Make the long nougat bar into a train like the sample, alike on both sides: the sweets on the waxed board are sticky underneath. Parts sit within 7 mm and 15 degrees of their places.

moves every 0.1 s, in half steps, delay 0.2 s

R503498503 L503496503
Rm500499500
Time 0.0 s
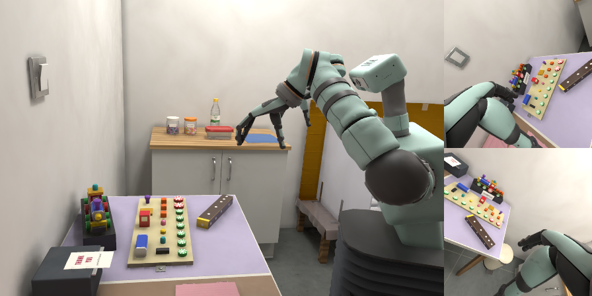C516 R559551521500600500403500525080t513490603i518589604m503590605e599512588 L525549444500600500597500475081t513510603i518411604m503410605e572543380

Ri498500500m500484499
Ri496500500m500463488
Ri496500500m501453468
Ri497500500m502465463
Rm501485473
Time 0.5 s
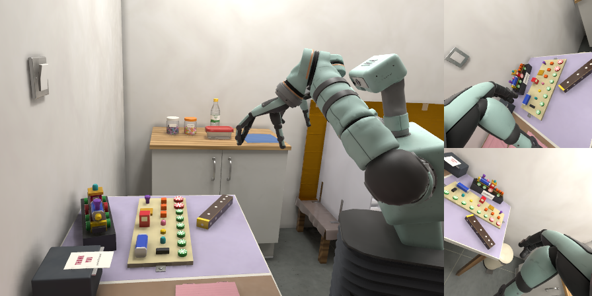C516 R559551522500600500403500525068t513490603i514589604m504552592e599512589 L525549445500600500597500475081t513510603i518411604m503410605e572543380

hold
Rm500499495
Rm500500496
Lm500501500
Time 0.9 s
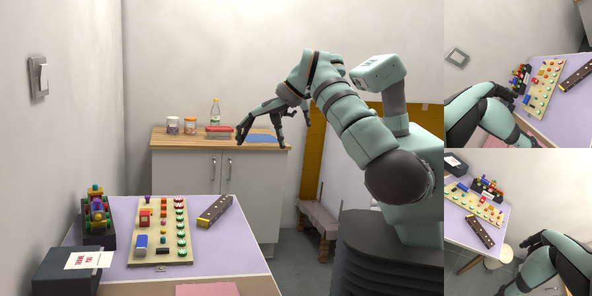C516 R559551522500600500403500525060t513489603i513589604m505537565e599512589 L525549445500600500597500475081t513510603i518411604m503410605e572543380

Li498500500m500516499
Li497500500m500537488
Li496500500m501547468
Li497500500m502535463
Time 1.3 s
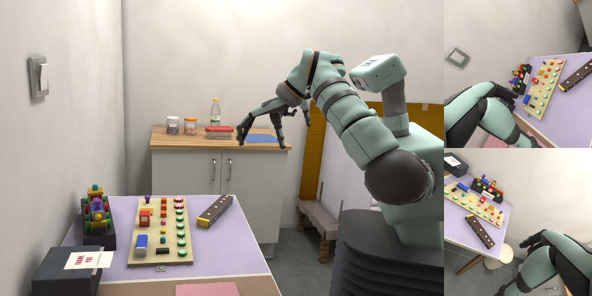C516 R559551522500600500403500525061t513489603i513589604m505537562e599512589 L525549445500600500597500475078t513510603i516411604m503429603e572543380

Lm501515474
Lm501504489
Lm500501494
Lm500500496
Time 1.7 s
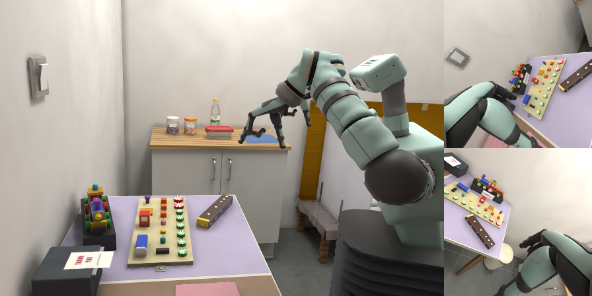C516 R559551522500600500403500525061t513489603i513589604m505537562e599512589 L525549445500600500597500475060t513511603i513411604m505463567e572543380

R504490501 L504490501m500500497
R506478499e513476497 L506478499e507478498
R508464499500500503500e522454495 L508462499500500503500e515458497
R510450500e525444495 L510448500e514446499
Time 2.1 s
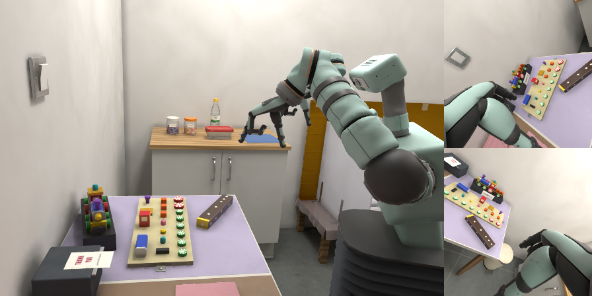C516 R559549521501600500403500525061t513489603i513589604m505537562e601510588 L524547444500600500597500475060t513511603i513412604m505464563e573541380

R509444502e524446493 L509444502e506446505
R502448501e521450494 L503446503e503450505
R497458503e515456494 L499456502e505456504
R497462503e514458496 L499462502e506458502
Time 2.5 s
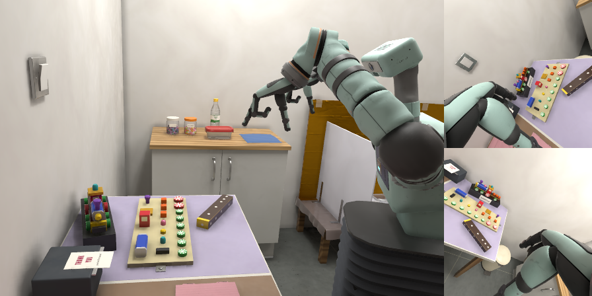C516 R561537521499600500403499525061t513489603i513589604m505537562e607497587 L526535444499600501597501475060t513511603i513412604m505464563e576529380

R502460501e514458496 L502460501e506458502
R504460501e511460496 L503460503e506460502
R504462501e511460496 L503462503e503460503
R500462503e511460496 L502462501e503460503
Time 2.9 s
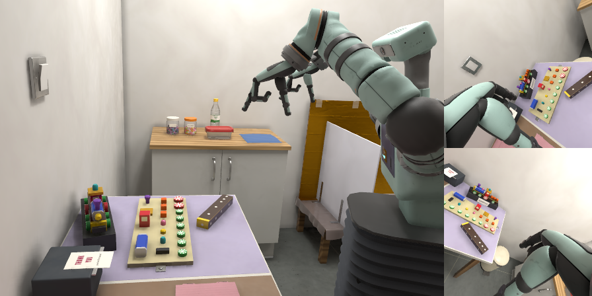C516 R560529521499600500403499525061t513489603i513589604m505537562e610487586 L525527444499600501597501475060t513511603i513412604m505464563e578520380

R499462504e508460496 L500462503e505458504
R500464503e508460496 L499462504e505456504
R500470503498500499500e507460495 L500468503500500500500e506458502
R500482503e503472497 L500482503e504470501
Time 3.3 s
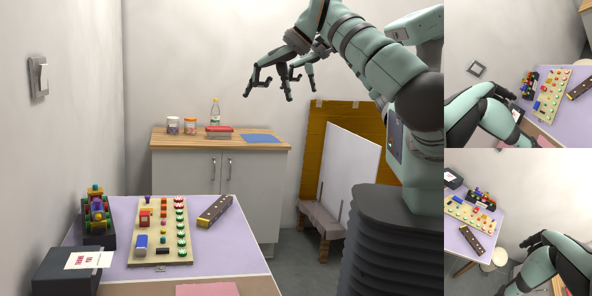C516 R560521521499600500403499525061t513489603i513589604m505537562e613478584 L525519444499600500597501475060t513511603i513412604m505464563e579510380

R500492503 L500494503498500499500
R500500503
hold
R502494501 L502494501
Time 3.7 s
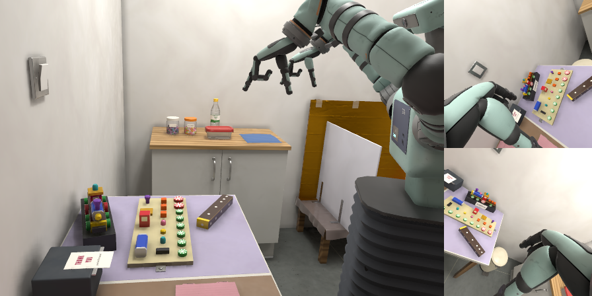C516 R559519521500600500403500525061t513489603i513589604m505537562e613475584 L525518444500600500597500475060t513511603i513412604m505464563e580506381

hold
B502499500
B510497500
B522493499
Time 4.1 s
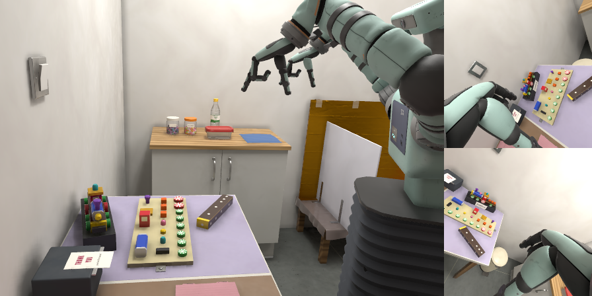C516 R559519521500600500403500525061t513489603i513589604m505537562e613475584 L524517444500600500597500475060t513511603i513412604m505464563e580506381

B535490498
B545487498
B553484498
B557482498
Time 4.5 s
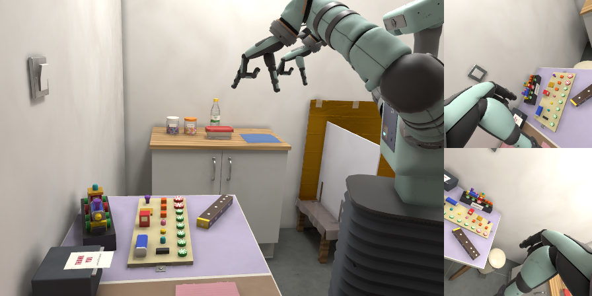C516 R547519529500600500403500525061t513489603i513589604m505537562e601475592 L513517452500600500597500474060t513511603i513412604m505464563e566506389

B557482498
B553484498
B548486498
B539488498
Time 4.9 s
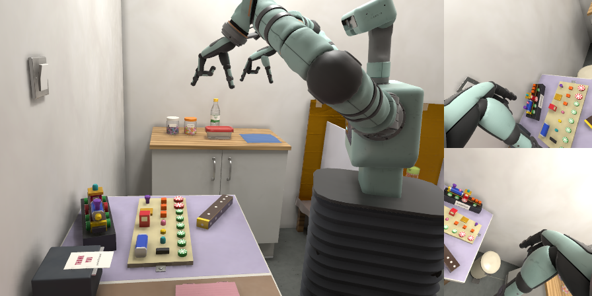C516 R524519545500600500403500526061t513489603i513589604m505537562e580475606 L488518468500600500597499474060t513511603i513412604m505464563e544506403

B528491499
B515496500
L511492496502500501500
hold
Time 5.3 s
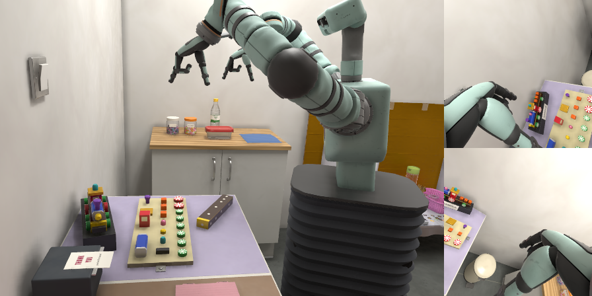C516 R512520552500600499404501526061t513489603i513589604m505537562e569474613 L477518476501600499596499474060t513511603i513412604m505464563e533506410

hold
hold
hold
hold
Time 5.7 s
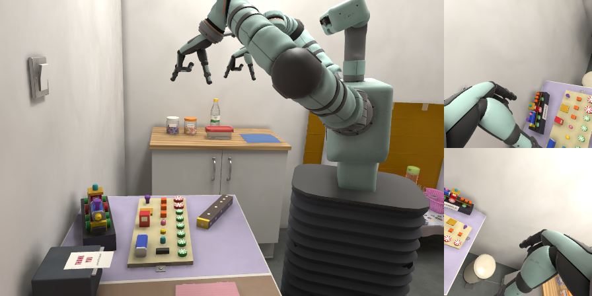C516 R515519550500600500404500526061t513489603i513589604m505537562e569474613 L479517474500600501596500474060t513511603i513412604m505464563e533506410

hold
hold
hold
hold
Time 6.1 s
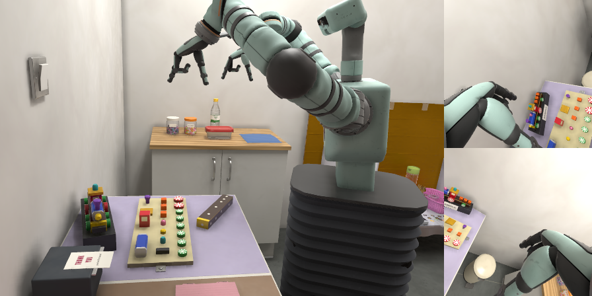C516 R513519551500600500404500526061t513489603i513589604m505537562e568474613 L477517475500600500596500474060t513511603i513412604m505464563e533506410

R502500501
R501506498495500496500
R507514488489500491500e492508501
R515524476481502485500e489510501
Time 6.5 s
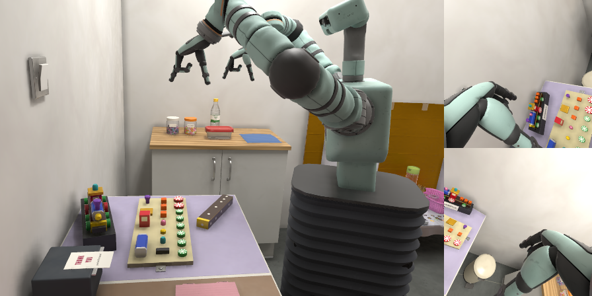C516 R514520550501600499404501526061t513489603i513589604m505537562e568475613 L478517474500600500596500474060t513511603i513412604m505464563e532506410

R522532464472504477500e483516502 L504496501
R529538452462506471500e479522503
R534540443454510465500e475528505
R540536432448514457500e471532504
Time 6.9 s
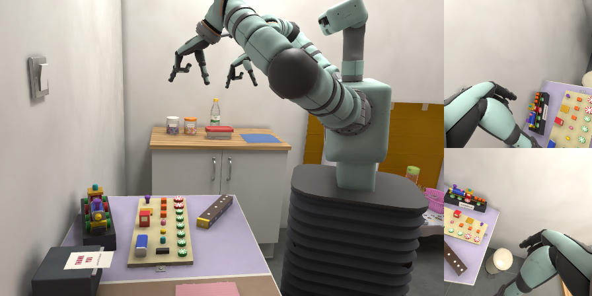C516 R518527542517596479406522527061t513489603i513589604m505537562e565478613 L478517474500600500596500474060t513511603i513412604m505464563e532506410

R544526422441520449500e468538504
R542512415435528441500e466542503
R535496410430538431500e466548506
R524476411427548422500e465552505
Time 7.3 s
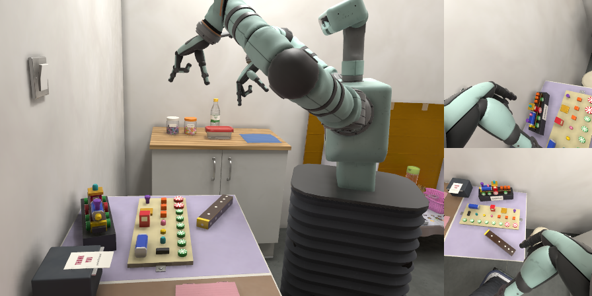C516 R528533523542566438427565521061t513489603i513589604m505537562e558485614 L478517475500600500596500474060t513511603i513412604m505464563e532506410

R505460419428556415500e466556506
R480450429428564405500e468560504
R452450448432570394500e469566506
R425460469437574385500e474566507
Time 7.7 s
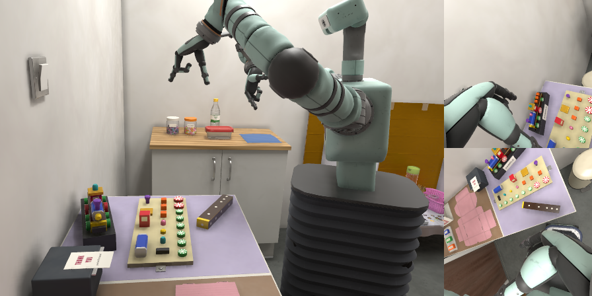C516 R528523504528497404487599493061t513489603i513589604m505537562e551496614 L478517474500600500596500474060t513511603i513412604m505464563e532506410

R404482488443576378500e473572504
R390514508450578373500e476576504
R387548526455576369500e480574502
R399582538462574370500e484572500
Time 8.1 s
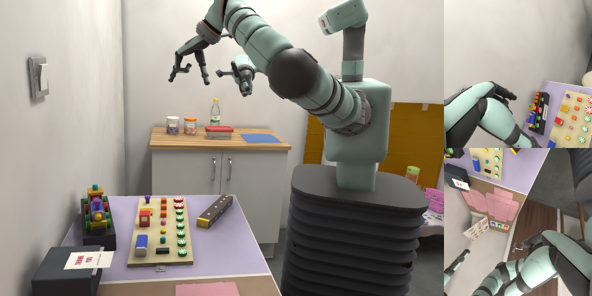C516 R505519500452466419550566443061t513489603i513589604m505537562e546510615 L478517475500600500596500474060t513511603i513412604m505464563e533506410

R419614545470572369500
R445630548475570373500
R475642546482564381500e493564496
R503642544489558387500e495562496
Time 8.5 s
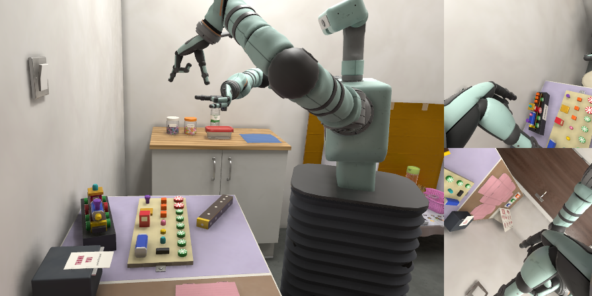C516 R485544510411526462539498408061t513489603i513589604m505537562e543524615 L478517475500600500596500474060t513511603i513412604m505464563e533506410

R526632537496552395500e498552493
R546614533500546406500e499542492
R556598526503538417500e501538493
R560580521506530430500e501534493
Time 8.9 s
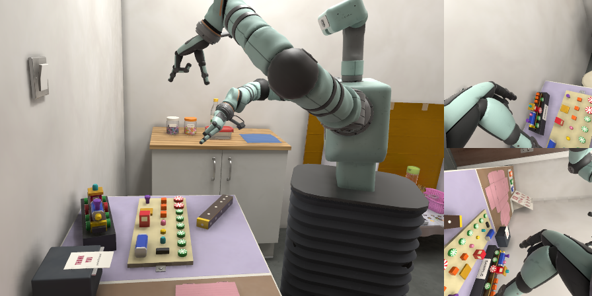C516 R490575519448585490488481403061t513489603i513589604m505537562e543537614 L478517475500600500596500474060t513511603i513412604m505464563e533506410

R558560517507522441500e501526493
R551544514505516453500e499522494
R539528509505512465500e499516494
R526516506503508477500e499512494
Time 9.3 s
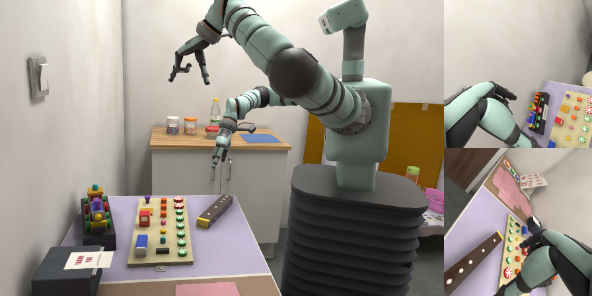C516 R503591523490599500465496406061t513489603i513589604m505537562e543543613 L478517474500600500596500474060t513511603i513412604m505464563e533506410

R516504503502504488500
hold
hold
hold
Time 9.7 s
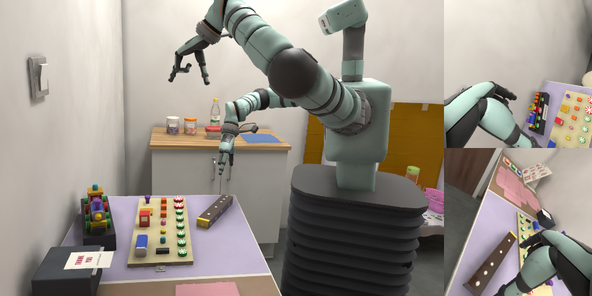C516 R507593524501600502461502408061t513489603i513589604m505537562e543544612 L478517475500600500596500474060t513511603i513412604m505464563e533506410

hold
hold
R503496503
R503494503
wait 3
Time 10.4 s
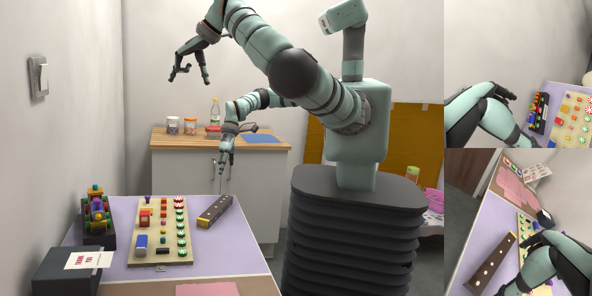C516 R507593524501600502461502408061t513489603i513589604m505537562e543544613 L478517475500600500596500474060t513511603i513412604m505464563e533506410

R501516496 L501520506504502498500t500495501i499505501
R499536486 L496546507511506496500t500490501i499510501
R495558478 L492574509516508493500t500488501i500512501
R493572471 L490596512522510489500t500487500i500509499
R495562475 L489606514525512489500t500488500i500509499
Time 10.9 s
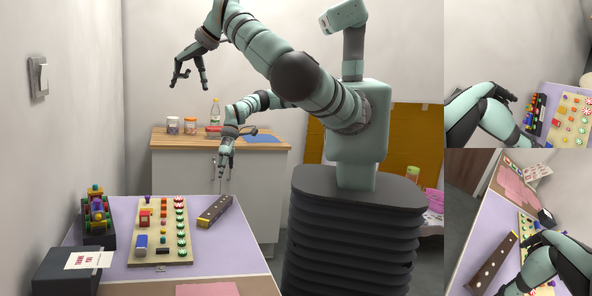C516 R507598522501600502461502408061t513489603i513589604m505537562e543549609 L477525476502600506596499471049t513503604i512420606m505464563e534510407

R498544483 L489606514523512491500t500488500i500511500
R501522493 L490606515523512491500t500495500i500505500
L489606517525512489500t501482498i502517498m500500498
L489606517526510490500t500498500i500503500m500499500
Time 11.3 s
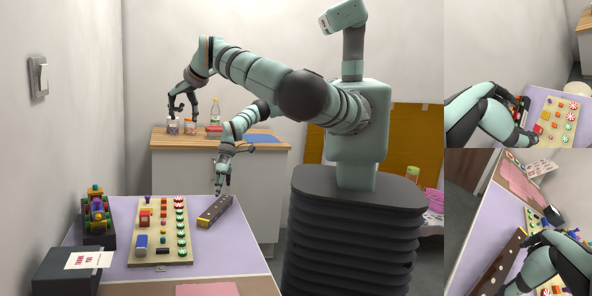C516 R505611517501600502461502408061t513489603i513589604m505537562e543556604 L474549479512597522592497462028t513489605i513433605m505464563e537519403

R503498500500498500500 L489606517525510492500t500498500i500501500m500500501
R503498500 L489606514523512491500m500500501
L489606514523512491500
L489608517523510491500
